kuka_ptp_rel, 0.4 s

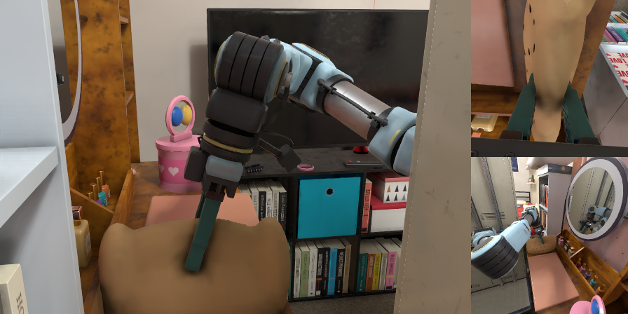R joints 74 74 114 139 102 -87 -109, 531 -172 85, 30 0 -95, 4 100 1, 27. Torso joints 519. Camera 547 316 353, -14 -95 -28, -99 14 0

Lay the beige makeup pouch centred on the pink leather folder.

PTP_REL {A1 0.09, A2 -0.16, A3 0.33, A4 -0.15, A5 0.41, A6 -0.09, A7 -0.13}
GRIP(19.7)
